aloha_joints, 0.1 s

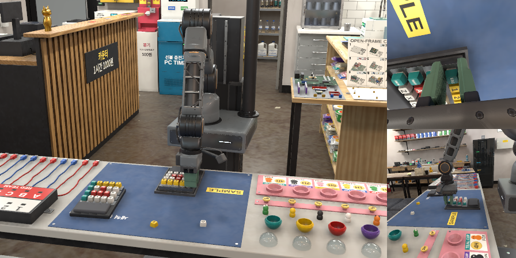R joints -10 37 118 0 24 -85, 446 70 42, 0 0 -100, 100 9 0, 20. Torso joints 462. Base. Camera 1699 434 651, -91 -26 -31, -28 96 0
[-0.178, 0.653, 2.058, 0.007, 0.427, -1.489, 0.21, 0.462, 0.000, 0.000, 0.000]

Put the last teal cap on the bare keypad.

[-0.178, 0.633, 2.062, 0.008, 0.444, -1.489, 0.22, 0.462, 0.000, 0.000, 0.000]
